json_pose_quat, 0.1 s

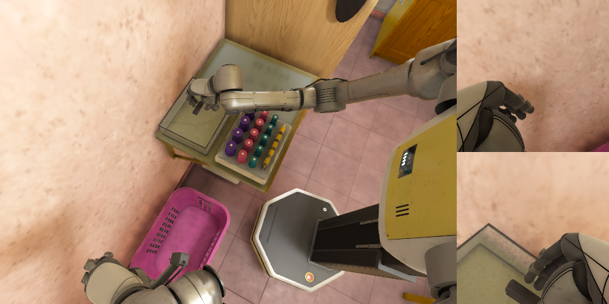R 684 -211 134, 0 0 -100, 99 -12 0, 33, tips 15 26 134, 25 75 135, 6 76 135, -11 44 71. L 580 345 380, 0 0 -100, -100 0 0, 104, tips 9 10 133, 25 -112 135, 6 -113 135, -11 -113 131. Base. Camera 426 245 950, 10 -36 -93, -93 -35 3
{"right": {"position": [0.684, -0.211, 0.134], "rotation": [0.002, 0.748, 0.664, 0.000], "gripper": 0.033, "thumb": [0.015, 0.026, 0.134], "index": [0.025, 0.075, 0.135], "middle": [0.006, 0.076, 0.135], "ring": [-0.011, 0.044, 0.071]}, "left": {"position": [0.580, 0.345, 0.380], "rotation": [0.001, 0.707, -0.707, 0.000], "gripper": 0.104, "thumb": [0.009, 0.010, 0.133], "index": [0.025, -0.112, 0.135], "middle": [0.006, -0.113, 0.135], "ring": [-0.011, -0.113, 0.131]}, "base": [0.000, 0.000, 0.000]}

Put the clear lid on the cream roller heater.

{"right": {"position": [0.697, -0.215, 0.120], "rotation": [0.002, 0.746, 0.666, -0.001], "middle": [0.006, 0.075, 0.135], "ring": [-0.011, 0.044, 0.072]}, "left": {"position": [0.580, 0.346, 0.380]}}
